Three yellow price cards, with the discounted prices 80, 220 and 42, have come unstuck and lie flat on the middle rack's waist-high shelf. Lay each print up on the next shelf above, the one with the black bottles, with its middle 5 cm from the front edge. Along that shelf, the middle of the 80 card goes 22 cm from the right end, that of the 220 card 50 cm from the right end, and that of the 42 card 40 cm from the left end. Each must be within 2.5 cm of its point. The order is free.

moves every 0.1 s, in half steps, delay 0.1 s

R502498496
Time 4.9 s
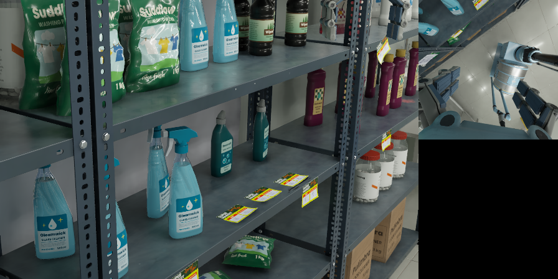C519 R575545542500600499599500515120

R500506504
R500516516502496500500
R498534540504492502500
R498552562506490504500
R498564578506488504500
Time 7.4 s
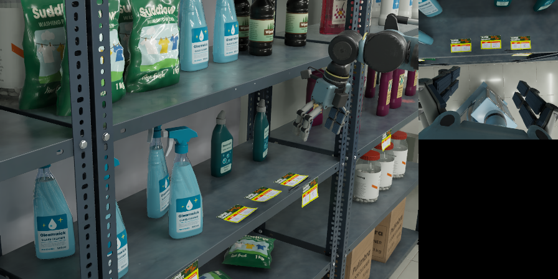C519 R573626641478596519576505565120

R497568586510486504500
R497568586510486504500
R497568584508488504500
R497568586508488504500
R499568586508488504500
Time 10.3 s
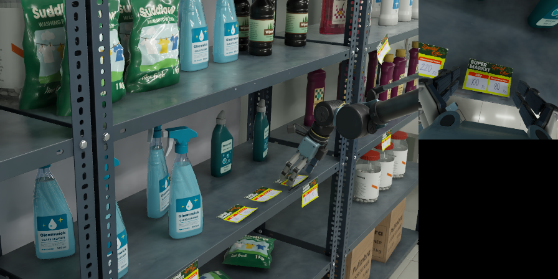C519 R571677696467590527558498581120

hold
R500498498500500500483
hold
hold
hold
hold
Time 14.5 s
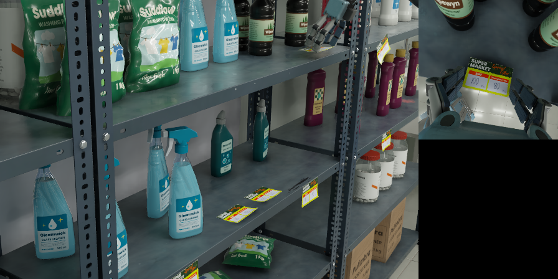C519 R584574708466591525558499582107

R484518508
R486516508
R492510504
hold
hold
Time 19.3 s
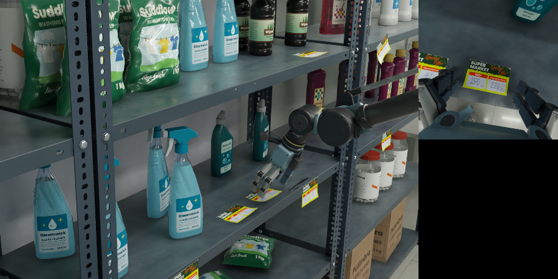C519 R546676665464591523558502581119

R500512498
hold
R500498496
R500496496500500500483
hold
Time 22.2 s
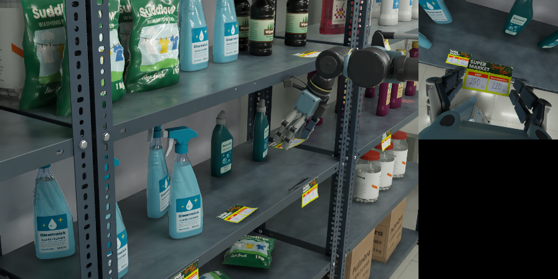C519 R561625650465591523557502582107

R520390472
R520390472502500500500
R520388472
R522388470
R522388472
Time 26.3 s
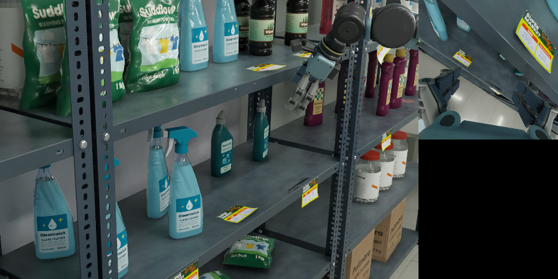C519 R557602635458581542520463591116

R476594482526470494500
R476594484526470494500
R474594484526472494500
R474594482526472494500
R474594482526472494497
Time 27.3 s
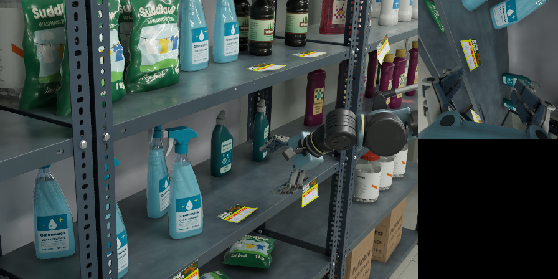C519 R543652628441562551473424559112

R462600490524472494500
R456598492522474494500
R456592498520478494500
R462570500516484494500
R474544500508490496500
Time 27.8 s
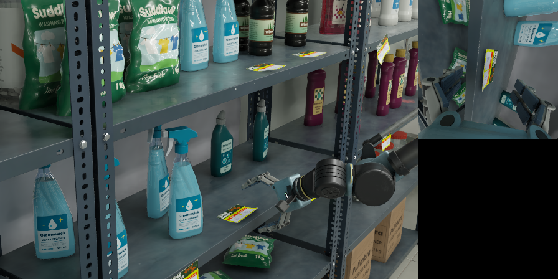C519 R532677627432553550459415534112

R488520498502494498500
hold
hold
hold
R472524512500502500500
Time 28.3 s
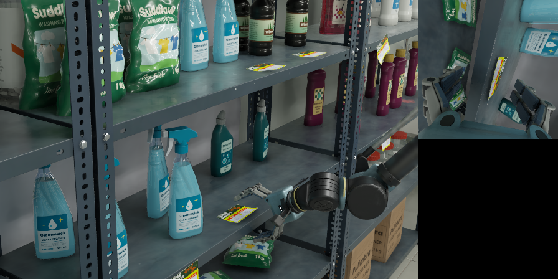C519 R530682628430553548457415531112

R448550524500504500500
R452556522
R486540504
R510522492
R520508484
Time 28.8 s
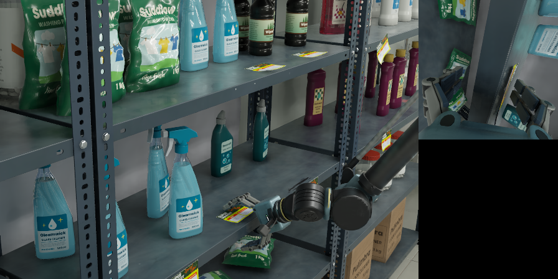C519 R522692631431553550458415531112

R530498476500498498500
R538498472
R536498474
R524496482
R514478488
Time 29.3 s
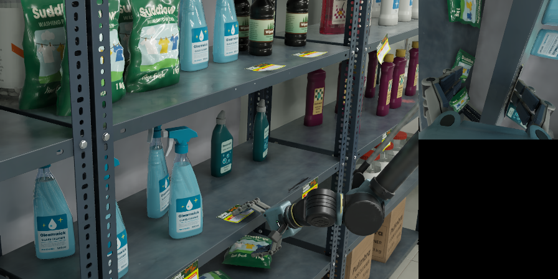C519 R530692626431553549457415531112

R504456494500500500483
R508432492
R512420488500500500475
R514426486
R510442490
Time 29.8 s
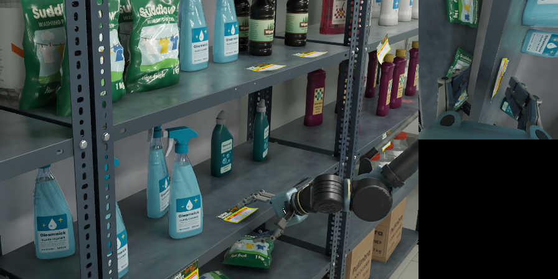C519 R533678624431554549456416531085

R504466494
hold
hold
hold
hold
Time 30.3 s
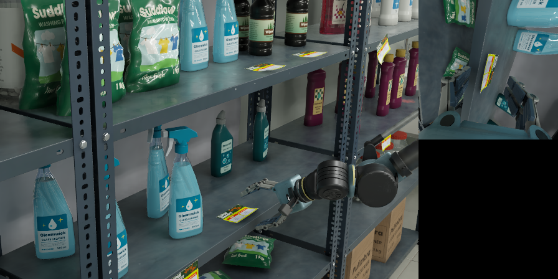C519 R534672624431554549456416531085

hold
R500500496
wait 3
R494508502500500500505
R484520508500502500519
R468540518
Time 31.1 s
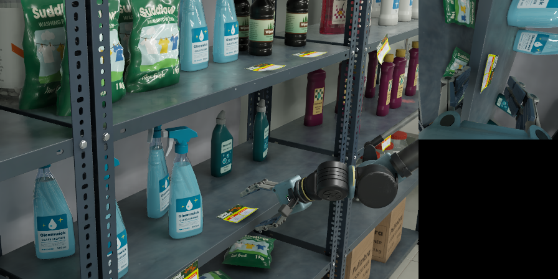C519 R533674624431553549457415531093

R458552522500504500508
R460552520500504500500
R472544514500504500500
R482540510
R486536508
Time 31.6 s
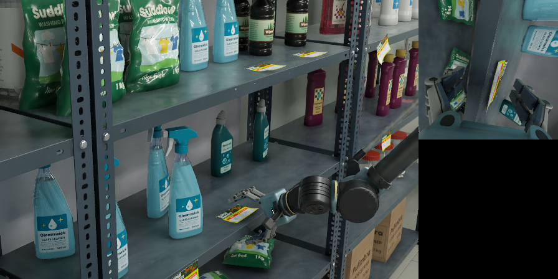C519 R524686630432553551458415532109

R488532504
R494526502500500498500
R504514494
R516504486500498498500
R532502476
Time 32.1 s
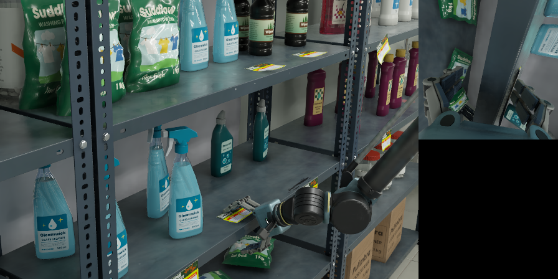C519 R523693631432553551458415532111

R542502472500496498500
R542502474500496498500
R532500480500496500500
R518482486
R510458490500500498484
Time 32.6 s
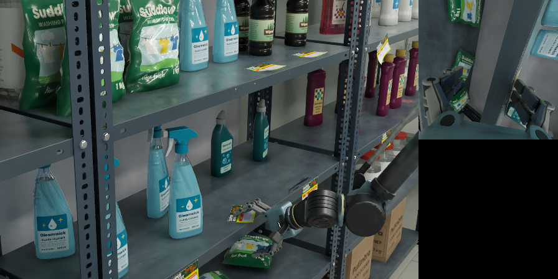C519 R530692626430552549457415530110

R508432490
R512416488500500500478
R514422486
R512440488
R506468494
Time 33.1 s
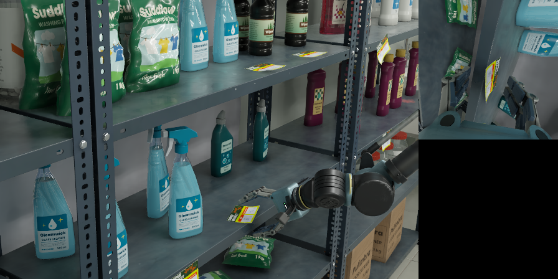C519 R533675624431554549456416531085

R502486496
hold
hold
R502494496496502500500
R506488494490508500500
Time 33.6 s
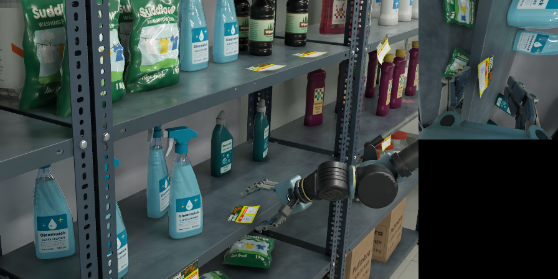C519 R534672623431553549457415531085

R512478490482514500500
R516470486478520502500
R518464484474522502500
R516464484472524502503
R514468488470524500500
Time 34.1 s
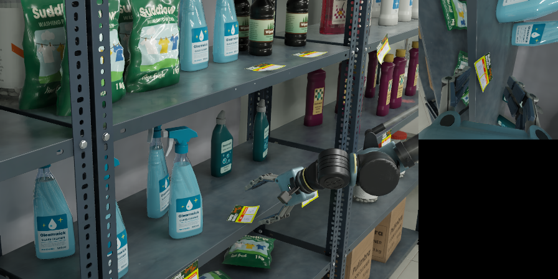C519 R537666621438562548464423552085

R512474492470524500506
R508478496472524502500
R504482498472524502505
R498486500472524502500
R496490504470524500506
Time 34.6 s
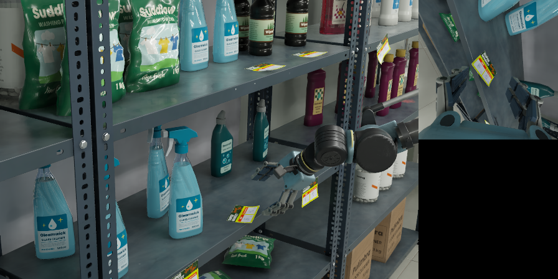C519 R540660620447573543479440577096

R494494506472524500500
R494496506472524502505
R494498506472524502500
R494498508470522502506
R490502508470522500500
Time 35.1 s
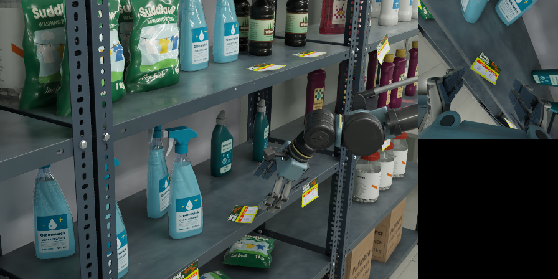C519 R538659622454582533498462593108

R490506510472524500505
R486512512472524500500
R484516512472524502504
R478528516472524502500
R476536518474522500500
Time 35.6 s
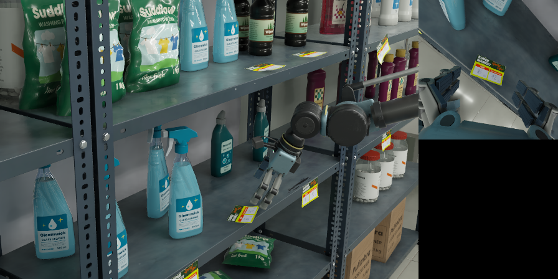C519 R535662626458589519519488597120

R478536516480516500500
R482530510488508500500
R490518504496504500500
hold
hold
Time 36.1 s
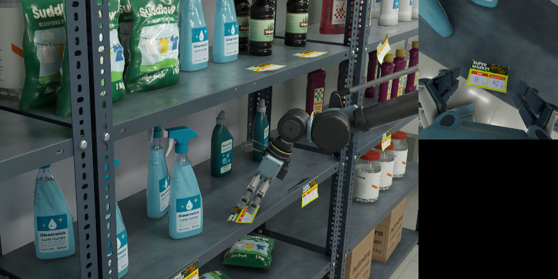C519 R530670630459591512529500596119

hold
R500498498
hold
R498498498502500504500
R496500498504500510500
R494506500508500518500
R492512502510498522500
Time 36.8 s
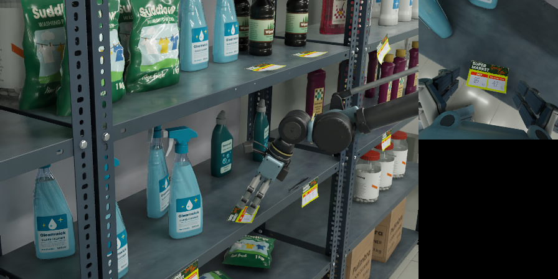C519 R530670630455588514529500596120

R494514500510498522500
R494516500508500518500
R496520498504500512500
R498522498502500508500
R500514498
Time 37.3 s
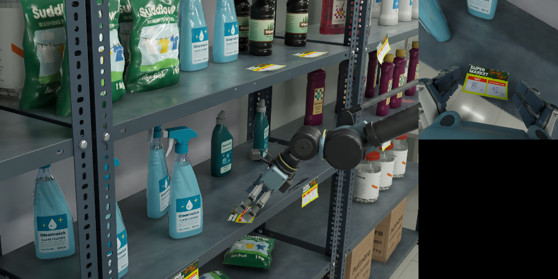C519 R528675630442579519529498596120

hold
hold
R502498498500500500483
hold
hold
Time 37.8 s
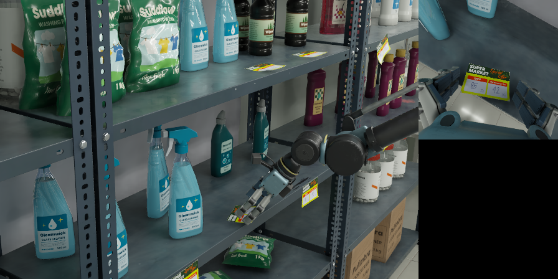C519 R528676631441579519529498596113

hold
R498500498
R500500498502506500500
R504500496502514500500
R508500490502522500500
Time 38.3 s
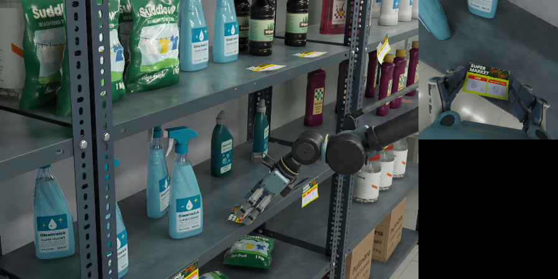C519 R529676630442579520531499595105

R512502486502528500500
R516500484502532500500
R516500484502530500500
R512500486500524500500
R510500488500518500517
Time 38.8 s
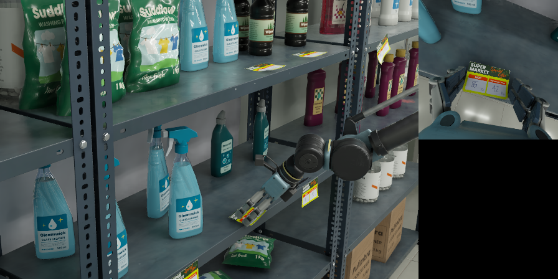C519 R532676627448578534553498585103

hold
R502498496
hold
hold
hold
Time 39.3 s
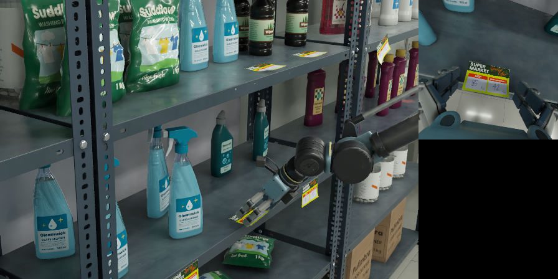C519 R533676626450578537558498582120

R508496490504496498500
R520494484508492496500
R536490474516484492500
R546488468522478490497
R542490468526476490500
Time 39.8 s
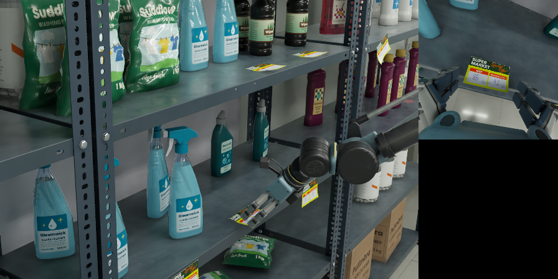C519 R538675623450577539550489586120

R532494478528474490494
R520498484528474490500
R516500488528474488496
R510500490526474488500
R508500492526474488495
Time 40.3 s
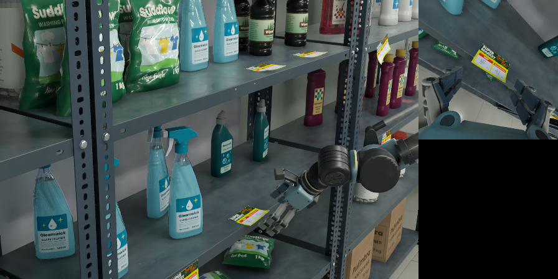C519 R545674618448572546527463589110

R506500492528474490500
R504500494528474490496
R502500496528474490500
R502500498526474488496
R500500498526474488500
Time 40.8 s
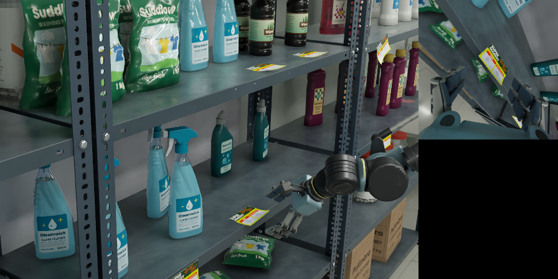C519 R546674617443565550502441580100

R498498498528474490496
R494498500528474490500
R494498500526474488496
R492500502526474488500
R490498504528474490497
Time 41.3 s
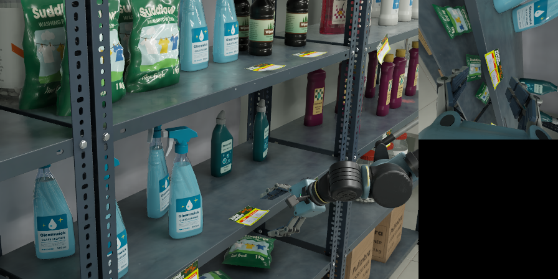C519 R545674618438560551478424562090

R484498508528474490500
R482496508526474490497
R476494512524476490500
R472492516520480492500
R466490520514488496500
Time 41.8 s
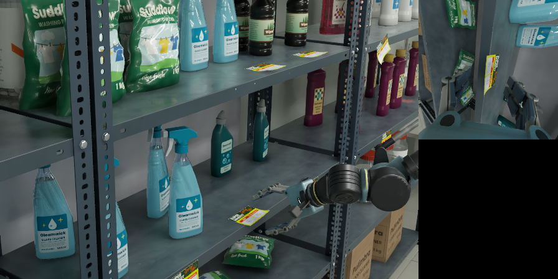C519 R540674622432554549459416535085

R470490518
R482492510
hold
hold
hold
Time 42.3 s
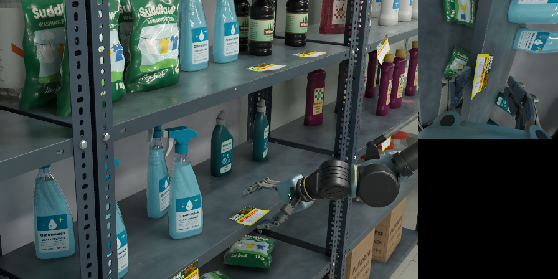C519 R535672625430553549457415531085

R498498496500500500460
R498498496500500500460
R500498496500500500460
R502500496500500500460
R500500496500500500460
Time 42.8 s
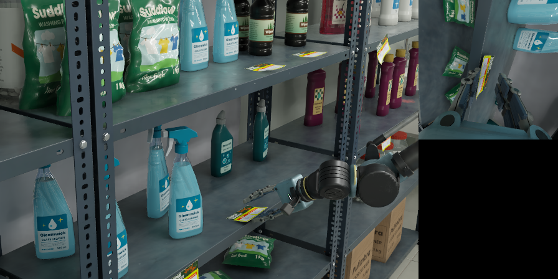C519 R535672625430553548457415531028

R500498498500500500472
hold
R500498496
R500488496
R500468496
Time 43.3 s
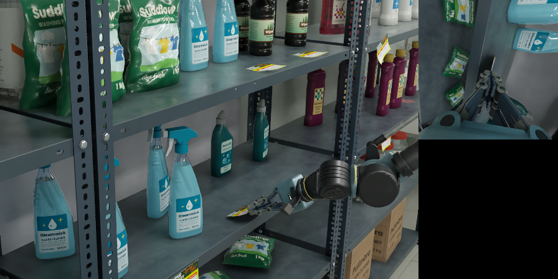C519 R535672625430553548457415531000

R500464496
R500480496
hold
hold
R502482496
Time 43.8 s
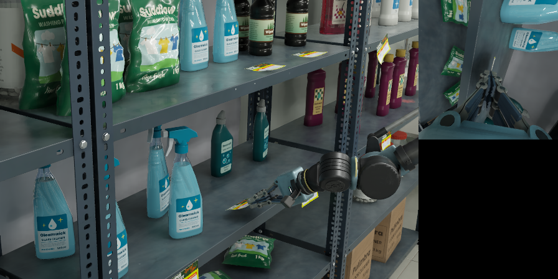C519 R535667625430553548457415531000

R504464494
R508434490
R508412486502498500500
R512396482
R512392478
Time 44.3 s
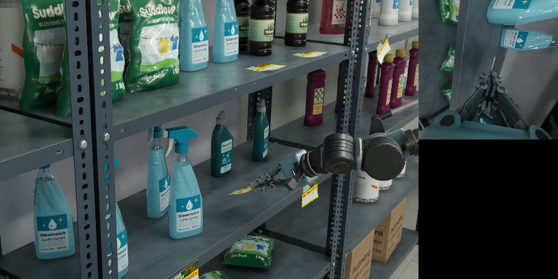C519 R537650623430553548456416530000

R512392474
R512394468500498502500
R512394464
R514394460
R514396458
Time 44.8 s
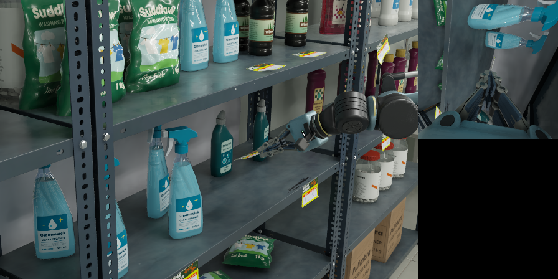C519 R540622616430554547456416530000

R514396456
R514396456
R514396456
R514398456
R512398454
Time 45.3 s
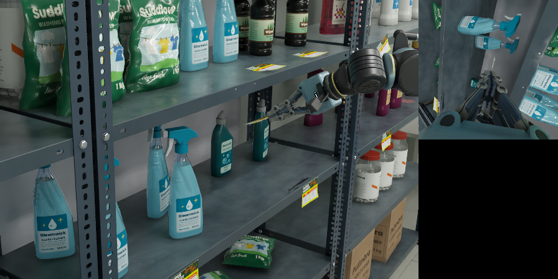C519 R545595605430553547456415530000

R512396454
R512396454
R504400454
R488406452
R454430454
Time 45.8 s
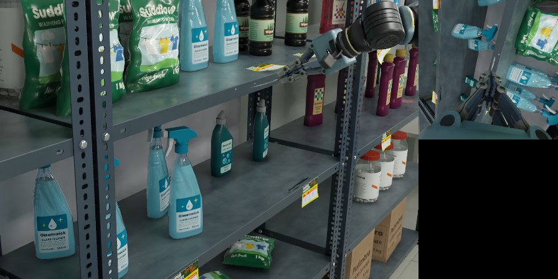C519 R546569594430553547456415530000

R424460458
R400490467
R394508471
R394516477
R404516479
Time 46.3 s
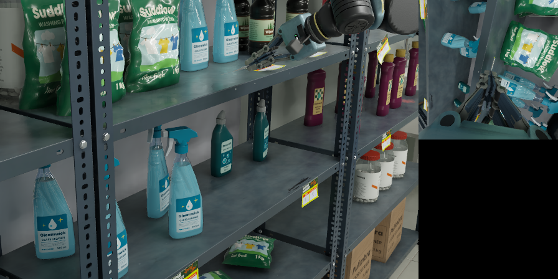C519 R523566587430553548456415530000

R428516484
R450516490
R468516496
R476518498
R482520500
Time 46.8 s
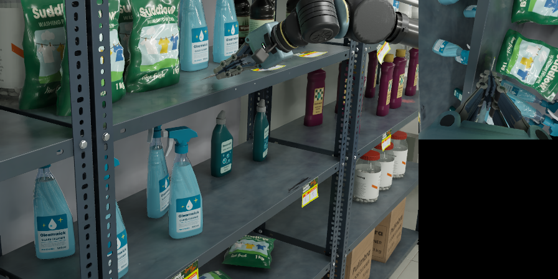C519 R510571586430553547456415530000

R486518500
R494512500
R498504498
hold
hold
R502498496500500500540
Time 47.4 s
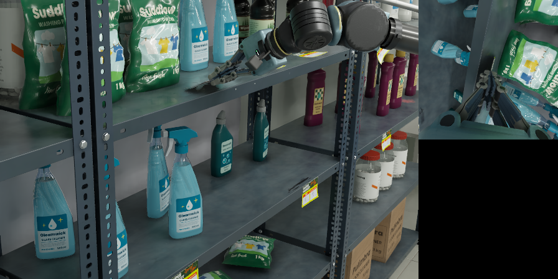C519 R507574587430553547456415530000

R502498496500500500540
R500500496500500500540
R500500496500500500540
R498500498500500500532
hold
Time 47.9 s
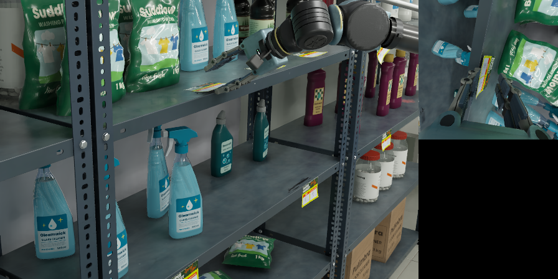C519 R508574586430553547456415530046

hold
R502500496
hold
hold
hold
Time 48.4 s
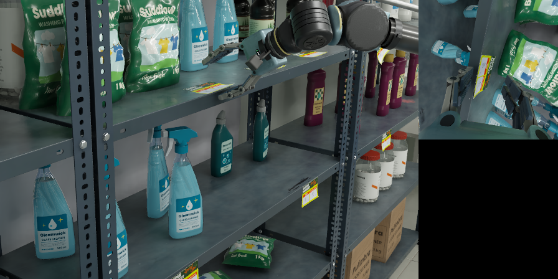C519 R508574586430553547456415530075

R496510498
R494526502500502500500
R492548506
R492564506502502500500
R492558502
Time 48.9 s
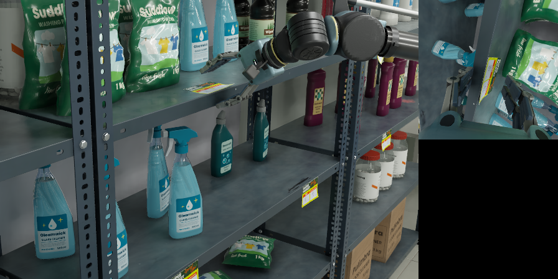C519 R506583588430553548457415530075

R496540500500502498500
R496518502
R490506504
R480500508
R476500512
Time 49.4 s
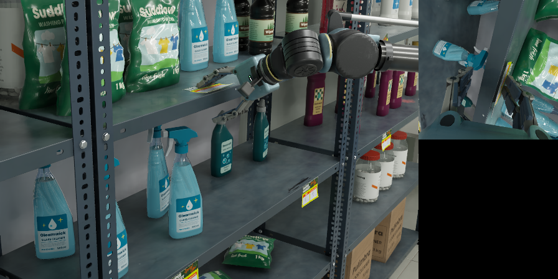C519 R504588589430553549457415530075

R478500512
R484500508
hold
R496500500
R498500498
